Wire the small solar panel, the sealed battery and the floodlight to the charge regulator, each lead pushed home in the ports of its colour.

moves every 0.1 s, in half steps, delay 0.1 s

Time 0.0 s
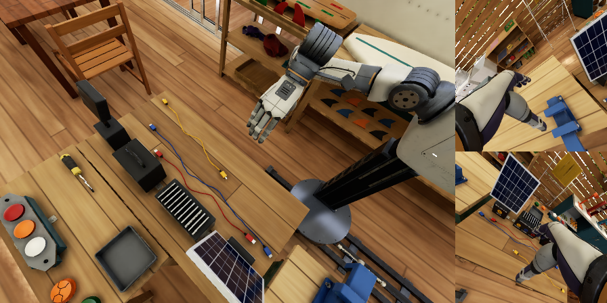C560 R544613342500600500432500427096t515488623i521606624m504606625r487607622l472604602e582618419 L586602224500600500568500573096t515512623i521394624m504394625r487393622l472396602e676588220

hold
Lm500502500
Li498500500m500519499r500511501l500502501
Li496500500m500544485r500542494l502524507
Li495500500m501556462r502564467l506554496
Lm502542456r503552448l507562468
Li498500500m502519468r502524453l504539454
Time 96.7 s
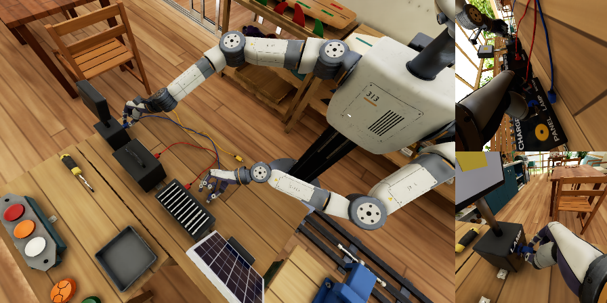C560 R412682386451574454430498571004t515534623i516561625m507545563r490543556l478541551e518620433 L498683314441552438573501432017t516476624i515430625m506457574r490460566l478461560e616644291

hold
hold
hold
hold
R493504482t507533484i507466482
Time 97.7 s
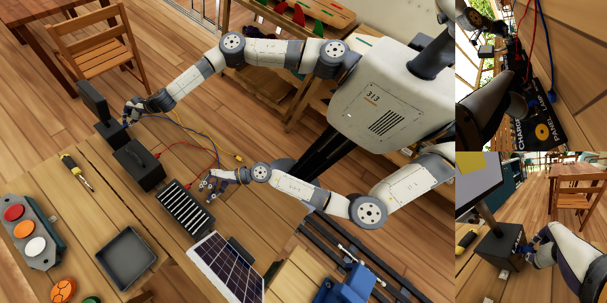C560 R412681385451574454432501573003t515536623i515561625m507545563r490543556l478541551e518620432 L498683314441552438573501432017t516476624i515430625m506457574r490460566l478461560e616644291

R491506472t506538479
hold
hold
Rt509535481i509457476
hold
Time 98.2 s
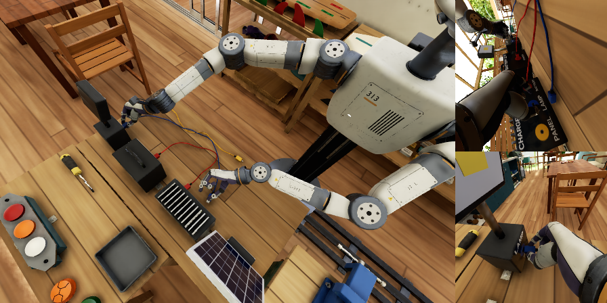C560 R411681384451574454433501574000t510539621i515564625m507545563r490543556l478541551e517620430 L498683314441552438573501432017t516476624i515430625m506457574r490460566l478461560e616644291

Rt511533482i509456475
hold
R495506478e495496486
R493506474t512532483i509457476
R491506472
R489506470t510532483i508458478
R489506468
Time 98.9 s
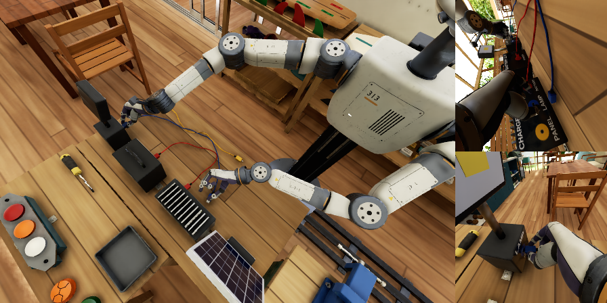C560 R411681384451574454433501574000t509540621i515565625m507545563r490543556l478541551e517619429 L498683314441552438573501432017t516476624i515430625m506457574r490460566l478461560e616644291

R491508470
hold
hold
R495510472t513529485i508459478
R497510470
R497510466
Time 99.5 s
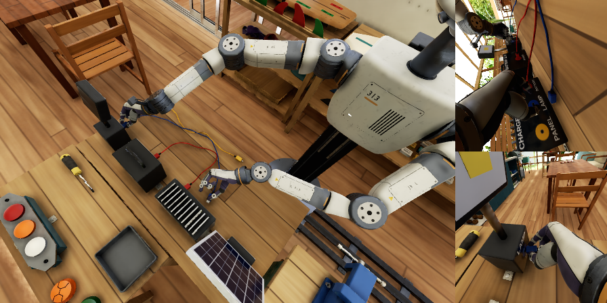C560 R410681383450574454433502575000t506541620i515565626m507545563r490543556l478541551e517619428 L498683314441552438573501432017t516476624i515430625m506457574r490460566l478461560e616644291

R497510466
R497510464t513527486i508459479
hold
hold
hold
hold
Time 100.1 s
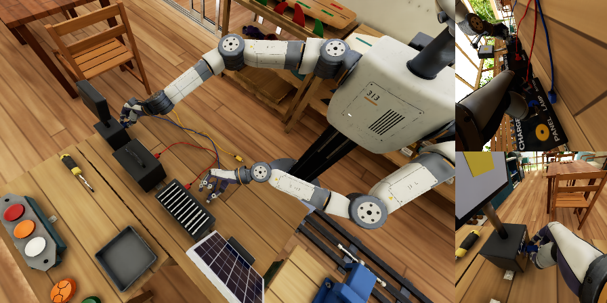C560 R410681383450574455434501575000t505543619i515567626m507545563r490543556l478541551e517620428 L498683314441552438573500432017t516476624i515430625m506457574r490460566l478461560e616644291

R495510474500492500500t512522490i507462482
R495510480502490502500t512520492i506464485
R495508486502488504500t512518493i506466486
R494508488502488504500t511517493i505468487
Rt511517494i505470488
Rt510517494i504471489
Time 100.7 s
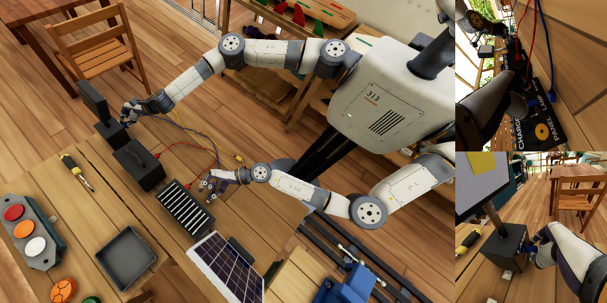C560 R410681384451574454430498571000t507540621i516565626m507545563r490543556l478541551e517619429 L498683313442552438573501432017t516476624i515430625m506457574r490460566l478461560e616644291

Ri505472490
Ri504474490
Rt509518494
hold
Rt509517493i499474489
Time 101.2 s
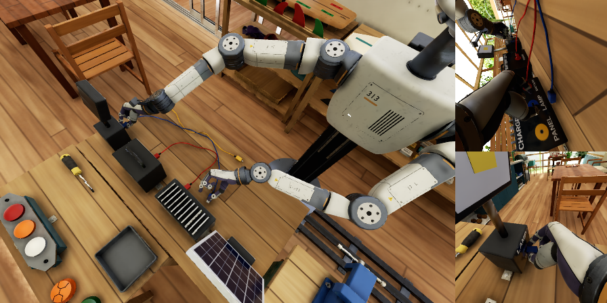C560 R410681384452574454429498571000t508539622i521563626m507545563r490543556l478541551e517620429 L498683313442552438573501432017t516476624i515430625m506457574r490460566l478461560e616644291

hold
R495502484500496502500t506514495i496479492
R502502494502494504500t508511497i499481493
R504504500t509509498i501483494
R506504506502494502500t508509498i503484495
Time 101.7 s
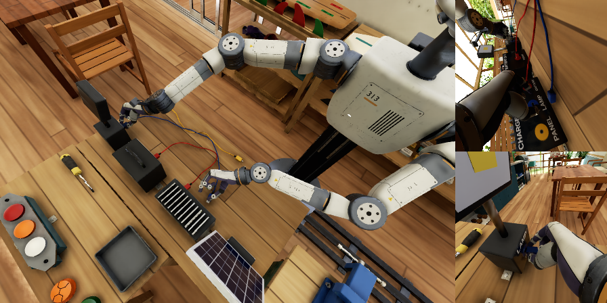C560 R410681384451574453428497570003t508537622i515563626m507545563r490543556l478541551e517619431 L498684313442552438573501432017t516476624i515430625m506457574r490460566l478461560e616644291

R504502506t506509498i502486496
R502502504t503507498i501489497
Rt501504499i500493498
Rt501503499i500494498m500500502r500499501l500500501
Rt501504499m500499503r500499502l501499502
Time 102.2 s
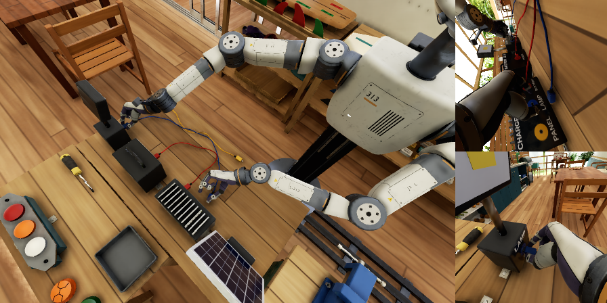C560 R411682384452574453427496568005t512534624i516562626m507545563r490543556l478541551e518619432 L498684313442552438573501432017t516476624i515430625m506457574r490460566l478461560e616644291

Rt501506499i501493498
Rt501504499i500495499r500500502
Rt501503499i500496499r500500501l500500501
Rt500501500i500499500r500500499l500501500
Rt500499500i500501500m500500499l500500499
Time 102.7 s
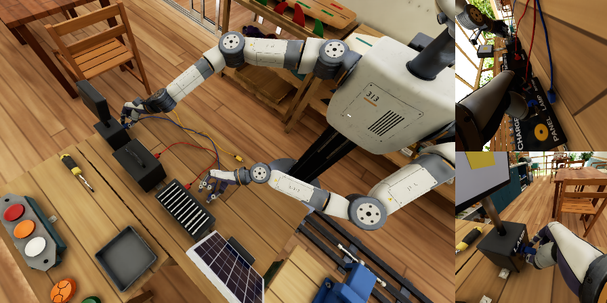C560 R411682385452574453427496568005t512533624i515563626m507544566r490542558l479541553e518619432 L498684313442552438573501432017t516476624i515430625m506457574r490460566l478461560e616644291

Rt500497500i500503500
Rt500495500i500505500
Rt502494500i500505500m500499503r500500503l501499503
Ri500503500m500498504r500500504l501499504
Rm500500506r500499503l500499503
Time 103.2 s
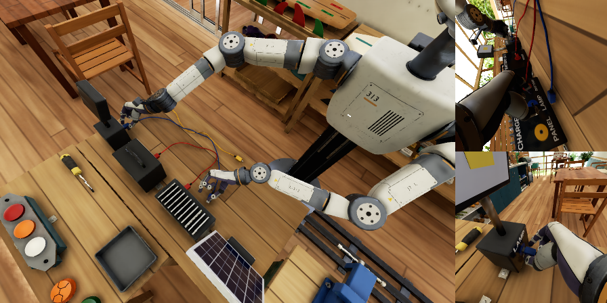C560 R411682385452574453427496568013t512528624i516567626m507544565r490542558l478540553e518619432 L498684313442552438573501432017t516476624i515430625m506457574r490460566l478461560e616644291

Rt501499500m499501506r500500502l500500502
Rm500500503r500500502l500500502
Rm500500502r500500502
Rm500500502r500500502
Rr500500502l500500502
Rt501500500r500500502
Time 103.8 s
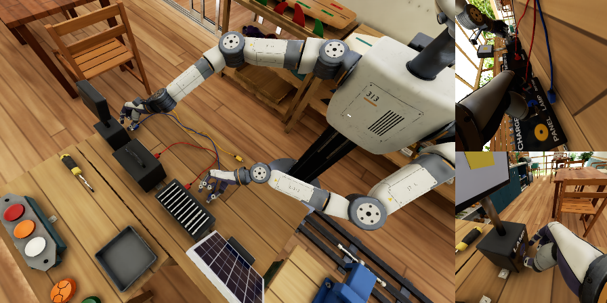C560 R411682385452574453427496568015t514526624i516569626m506543574r490541564l478539558e518619432 L498684313442552438573501432017t516476624i515430625m506457574r490460566l478461560e616644291

L508488502506496496500t500501500i500499500
Rr500499501l501500501 L524468505515492485500e499472474
Rr500499501 L534468507521490479500e499466470
L532492507521490479500
L520512505517492483500i500501500
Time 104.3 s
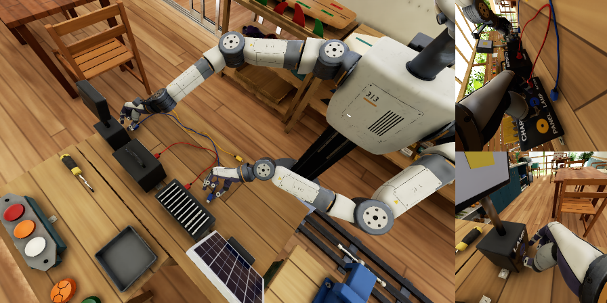C560 R411682385452574453427496568015t515526624i516569626m506543574r490540566l479539560e518619432 L504680315452565442577500436019t516477624i515429625m506457574r490460566l478461560e616640287

L508510502
L502504500
Lt499500500
hold
hold
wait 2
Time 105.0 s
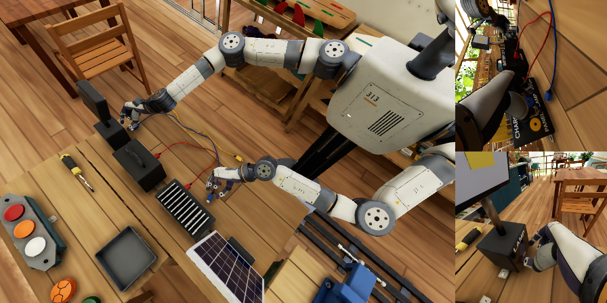C560 R411682385452574453427496568015t515526624i516569626m506543574r490540566l479539560e518619432 L505682315455570444578500438018t515477624i515430625m506457574r490460566l478461560e616640287

L494518502500484500500
L490536506500472500500
L492544508500470500500
L494538504500476500500t500495500i499505500
L498532502500486500500
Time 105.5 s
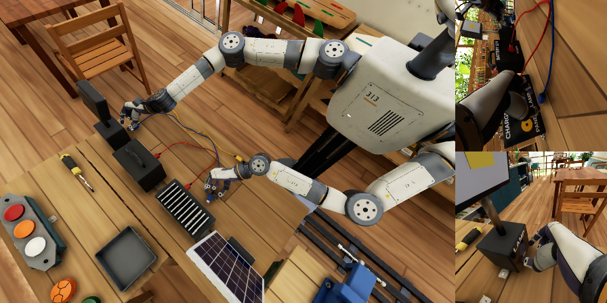C560 R411682385452574453427496568015t515526624i516569626m506543574r490540566l479539560e518619432 L504688315465570437587500451018t515476624i515430625m506457574r490460566l478461560e614644294

L500524500i500505500
L500514500t500496500i500506500
L500506500t500496500i501506500
Li501506500
Lt500496500i501506500
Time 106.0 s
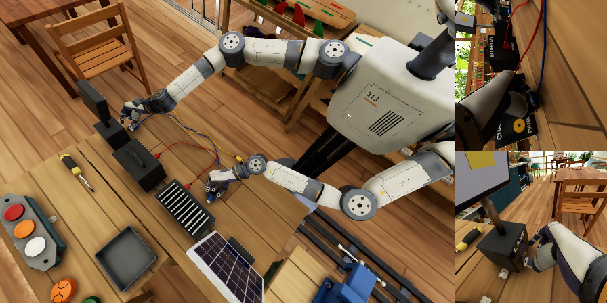C560 R411682385452574453427496568015t515526624i516569626m506543574r490540566l479539560e518619432 L504692316468570436589500455007t515470624i515438626m506457574r490460566l478461560e613646298

Lt501497499i501505498
Lt501490497i501511496m500500498r500499498l501500498
Lt502483494i503517493m500500497r500500497
Lt502481494i503517494l501500497
Lm500500497r500500497l501500497
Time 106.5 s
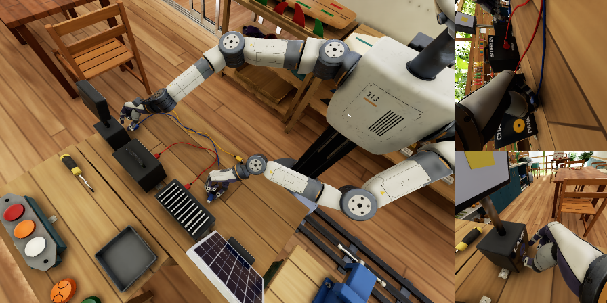C560 R411682385452574453427496568015t515526624i516569626m506543574r490540566l479539560e518619432 L504692315468570436589500455005t515468624i516441625m506456572r490460564l479461558e614646298

Li503518493m500500497r500500497
Lm500500497r500500497l500500498
Li502518493m500500497r500500497l500500498
hold
L500496500m500500497r500499497l500499498
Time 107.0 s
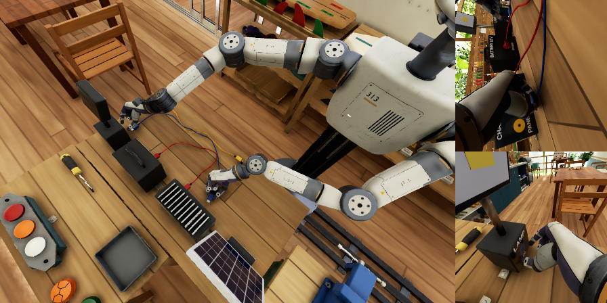C560 R411682385452574453427496568015t515526624i516569626m506543574r490540566l479539560e518619432 L504692316468570436589500455005t515468624i516441625m506456567r490460559l479461554e614646298

L500472500500506500500
L500444502500516500500t503482494m500500497l500499498
L500424506500526502500e502460450
L496424508500530500500m500499498r499499499l500499499
L488438502500530500500
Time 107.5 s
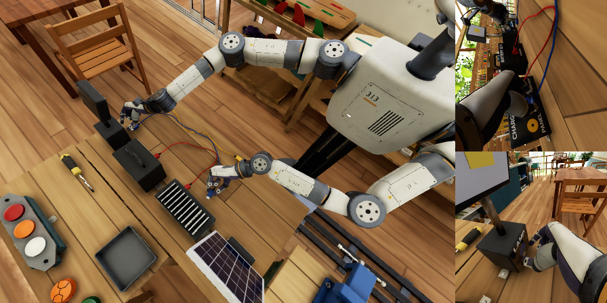C560 R411682385452574453427496568015t515526624i516569626m506543574r490540566l479539560e518619432 L504681317460569440583500444005t515468624i516441625m506456564r490459557l479460552e614642292

L480458497500526500500
L480480489500516500500t502482494m500500499r500498499l500499499
L483494487
L492500490
hold
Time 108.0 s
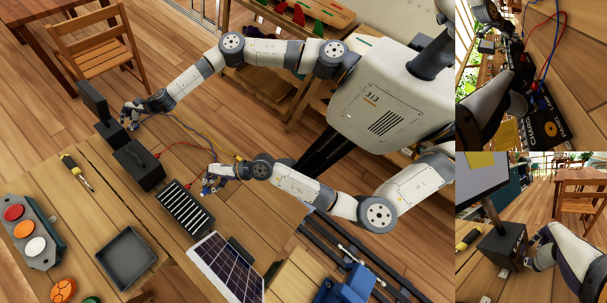C560 R411682385452574453427496568015t515526624i516569626m506543574r490540566l479539560e518619432 L499674315451569447574500432005t515468624i516441625m506455563r490457556l478458551e613634287

hold
hold
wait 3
L498516500502500500500
L496530498502502500500
L496536496
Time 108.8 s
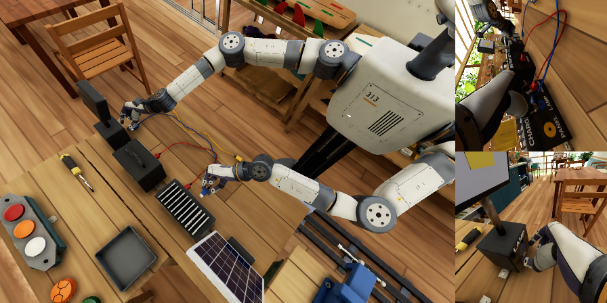C560 R411682385452574453427496568015t515526624i516569626m506543574r490540566l479539560e518619432 L499676315452570447574500432005t515468624i516441625m506455563r490457556l478458551e613634288

L494528494500504500500
L492522492
L490514490
L488508490
L488502488
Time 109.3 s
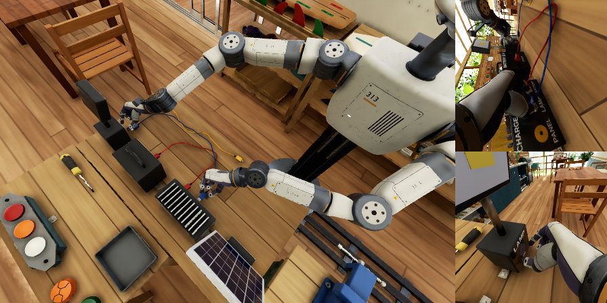C560 R411682385452574453427496568015t515526624i516569626m506543574r490540566l479539560e518619432 L497682313451570448572500431005t515468624i516441625m506455563r490457556l478458551e612636290

L490500490
L494500492
L496500494
L496500494
L496500492500502498500
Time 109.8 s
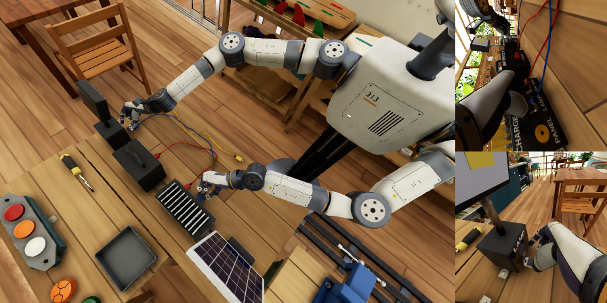C560 R411682385452574453427496568015t515526624i516569626m506543574r490540566l479539560e518619432 L495682311450570449572500431005t516468624i516441625m506455563r490457556l478458551e612636291

L494502490
L496502488498502498500
L496502488
hold
hold
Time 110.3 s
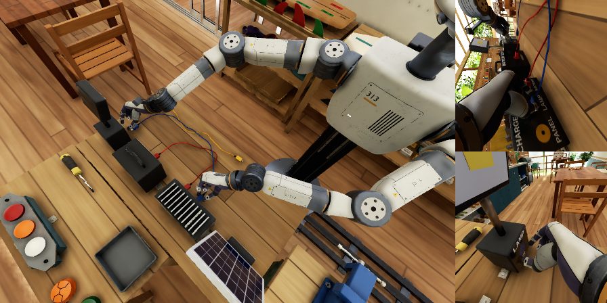C560 R411681385452574453427496568015t515526624i516569626m506543574r490540566l479539560e518619432 L495682311450570449571499430005t517468624i516441625m506455563r490457556l478458551e611634291

hold
L495504486498502498500t501474490i505525489
Lt501472488i505527487
L495502482496504498500
L493502480496504496500i505528487
L493502480t500473489
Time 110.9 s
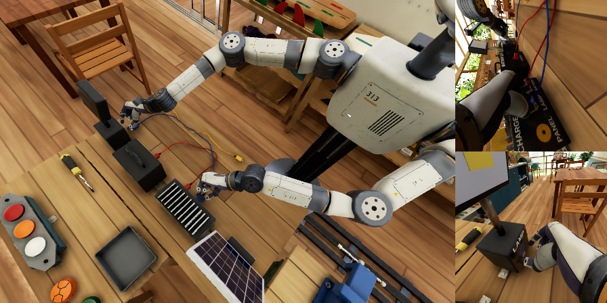C560 R411681385452574453427496568015t515526624i516569626m506543574r490540566l479539560e518619432 L495682310450570450569497427004t518467624i517440625m506455563r490457556l478458551e611633291

L493504480496500498500
hold
L495504482498500498500
hold
hold
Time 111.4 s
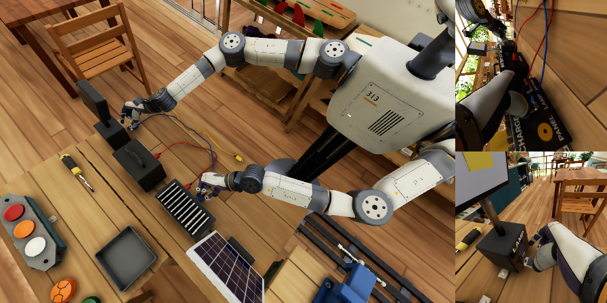C560 R411681385452574453427496568015t515526624i516569626m506543574r490540566l479539560e518619432 L494681310450571450568495427004t517467624i517440626m506455563r490457556l478458551e610632291

hold
L493504480498500500500t501465482i506537478
L493504476t502462480i507539476
L491504472496502498500
L491506470
L489506470496500498500
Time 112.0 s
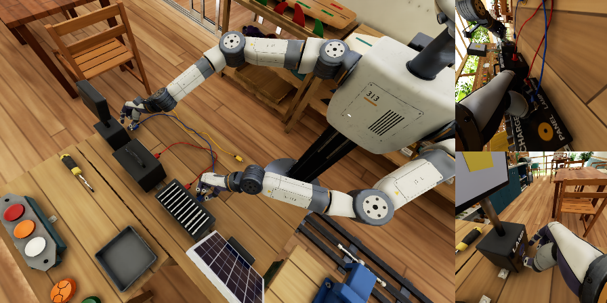C560 R411681385452574453427496568015t515526624i516569626m506543574r490540566l479539560e518619432 L494681310450571450566494425003t518466623i516440625m506455563r490457556l478458551e610632291

L489508468496500498500
hold
Lt501465481
hold
hold
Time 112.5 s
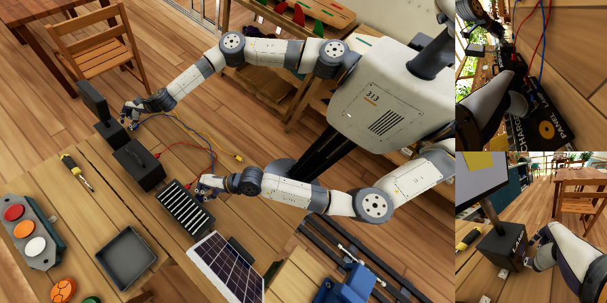C560 R411681385452574453427496568015t515526624i516569626m506543574r490540566l479539560e518619432 L494681308450571450565493424002t519464623i516438626m506455563r490457556l478458551e609631291

L495506476
L493508472
L493508470498498498500
L493508468
L491508468
L491508468
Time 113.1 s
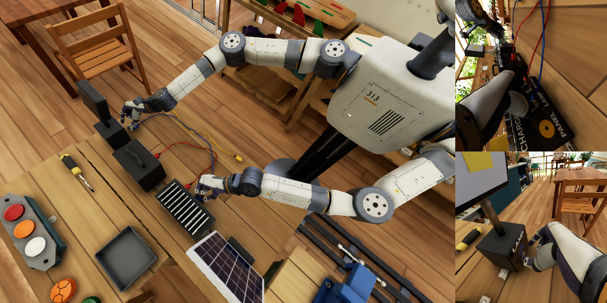C560 R411681385452574453427496568015t515526624i516569626m506543574r490540566l479539560e518619432 L494681308450571450565492424001t520463622i516437626m506455563r490457556l478458551e609631292

L491510468
hold
hold
Rt500498500i499501499 L496508488502488506500t499475488i506535484
L498506502508482510500t500491497i502513497
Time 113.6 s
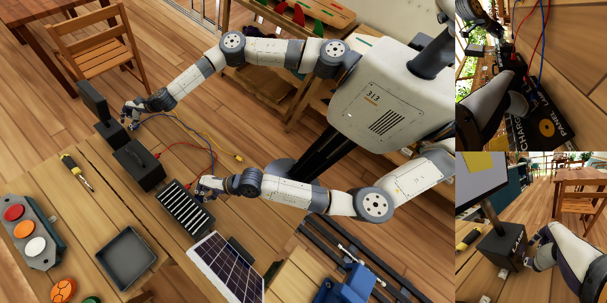C560 R411681385452574453427496568016t515525624i516569626m506543574r490540566l479539560e518619432 L494681308450570450566494425001t521462622i516436626m506455563r490457556l478458551e610631291

L498504504508484508500t500501500i500499500
R500502500i500501500 L498502502504492504500t501502500i499496500
R506498508500498502500 L506490510t501503499i499495499e504496492
R515496517500494502500 L517474521t498510501i499493499m500501505r500502504l500502504e509490480
R521492521498492502500 L531456533498502500500t496512502i500496500m500501504r500501504l500501503
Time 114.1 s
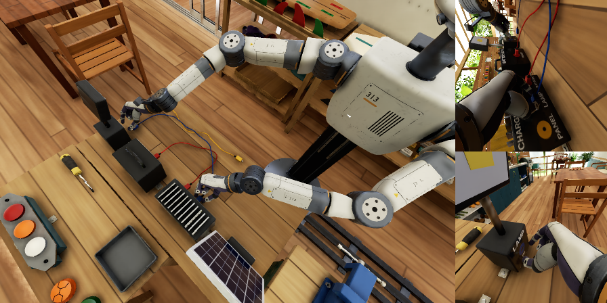C560 R412681386452574452426495567018t515524624i515570625m506543574r490540566l479539560e519619435 L495679310451570449571499430010t520468622i515431625m506456563r490457556l478458551e611632289

R527492525498492502500 L542444538496504498500t495510502m500500506r500502507l501502506
R527496525498492504500 L548436542496506496500t497504501m500500506r500500504l501500503
R525502525498494502500 L548434540496506494500i500501499m500500506r500500504l500500503
R519510519498494502500 L546436538496506494500t499499500m500500502r500500502l500500502
R513518514498494502500 L541444534496506494500i500501500m500500502r500500502
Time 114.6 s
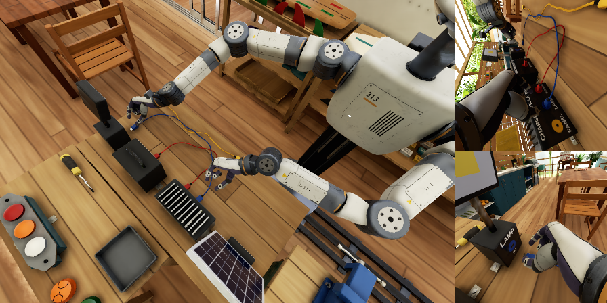C560 R418681392453572449422494563018t515524624i515570625m506543574r490540566l479539560e522616444 L505666319450570449568495427019t516477624i515429625m506456572r490459563l478460557e614628283

R508522508498494502500 L535454531m500500502
R504520504 L527464521498502496500r500501501l500500501
R500512502500498500500 L514480511r500501501
R500506500500498500500
L500500502r500500501l501501501
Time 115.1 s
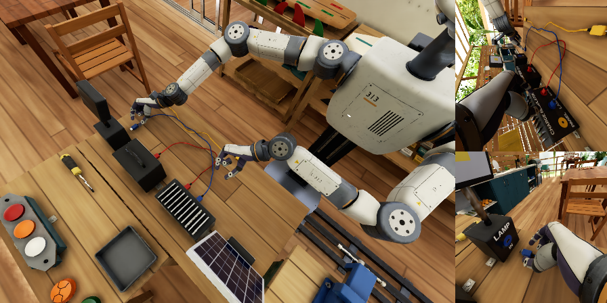C560 R419685393454571446420494560018t515524624i515570625m506543574r490540566l479539560e523617446 L512656325451570448566491425018t515476624i515430626m507456574r490460565l478460559e614623280

hold
hold
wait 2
R492512498500504500500
R486526499500510500500
R488532496500510500500
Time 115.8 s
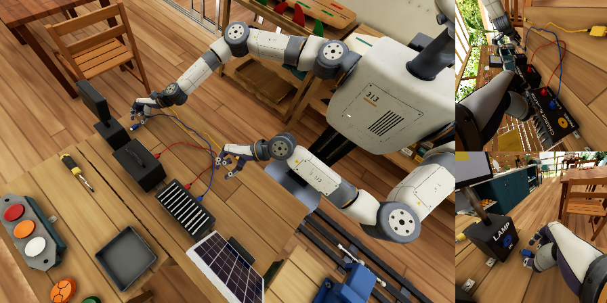C560 R419685393454571446421494560018t515524624i515570625m506543574r490540566l479539560e523618445 L512656325451570448566491425018t515476624i515430626m507456574r490460566l479461560e614623280

R494530498500508500500t500504500i500497500e491512476
R498524500
R498518502t500504500i500497500
Rt500504500i500497500
Ri500497500
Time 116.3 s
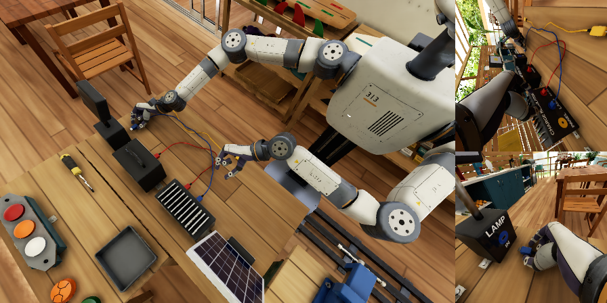C560 R417692393451571449424494565013t515527624i515567625m506543574r490540566l479539560e521621440 L512656325451570449566491425018t515476624i515430626m507456574r490460566l479461560e614623280

R500504500t499503500i500497500
Rt499503500i500497500
Rt499503500i500496500
Rt499504500
Rt498504500i500496500
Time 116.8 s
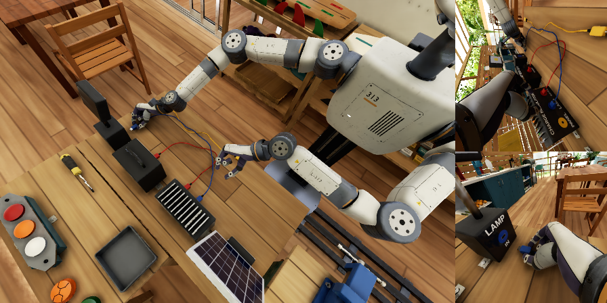C560 R417692393451571449424494565008t517531624i516563625m506543574r490540566l479539560e521622440 L512656325451570449566491425018t515476624i515430626m507456574r490460566l479461560e614623280

Rt498502499i500498499
Rt499509497i501491497m500500498r500500499l500500498
Rt500516494i503485494m500500497r500500497
Rt500518494i503484494m500500497l501500497
Rm500500497r500500497
